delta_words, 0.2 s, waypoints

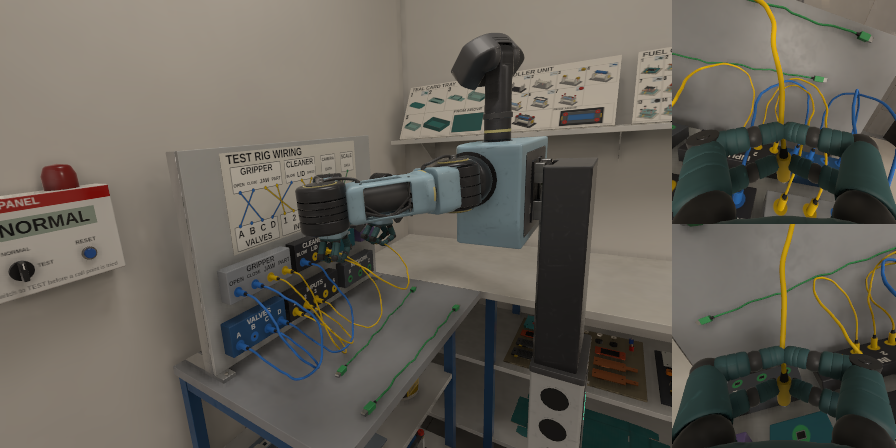R 117 377 1195, -10 99 -6, -76 -12 -64, 0, tips 19 -5 106, 19 6 106, -19 11 107, -19 -11 107. L -25 344 957, 1 100 -1, -38 0 -92, 0, tips 19 5 106, 19 -6 106, -19 -11 107, -19 11 107. Base. Camera 602, -2 23 97, 100 8 0

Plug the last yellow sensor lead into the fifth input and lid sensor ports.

R left 37 up 2 near 5 ccw 10 tipleft 2t500510491i500485486m500481484r500519483 L left 14 up 9 away 25 cw 12t500490492i500515484m500518484r500482484 B500500500
